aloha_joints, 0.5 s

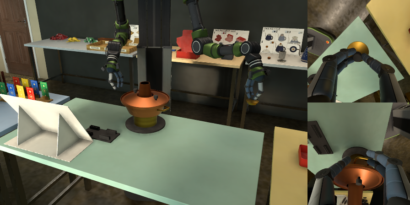R joints -1 -38 128 -6 -45 -152, 320 -194 198, 13 21 -97, -94 34 -6, 38, tips 0 -28 145, 12 27 147, -12 27 147. L joints 37 17 86 9 -64 166, 538 543 238, 1 1 -100, 92 40 1, 12, tips 0 14 145, 12 -15 147, -12 -16 147. Torso joints 824. Base. Camera 1799 143 736, -92 -7 -40, -8 100 -1
[0.641, 0.296, 1.510, 0.162, -1.115, 2.893, 0.09, 0.000, 0.014, 0.145, 0.012, -0.015, 0.147, -0.012, -0.016, 0.147, -0.021, -0.660, 2.235, -0.099, -0.791, -2.651, 0.30, 0.000, -0.028, 0.145, 0.012, 0.027, 0.147, -0.012, 0.027, 0.147, 0.824, 0.000, 0.000, 0.000]

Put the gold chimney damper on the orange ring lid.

[0.560, 0.232, 1.882, 0.261, -1.458, 2.790, 0.00, 0.000, 0.003, 0.141, 0.012, -0.005, 0.144, -0.012, -0.007, 0.144, -0.019, -0.661, 2.236, -0.097, -0.789, -2.653, 0.30, 0.000, -0.028, 0.145, 0.012, 0.027, 0.147, -0.012, 0.028, 0.146, 0.824, 0.000, 0.000, 0.000]
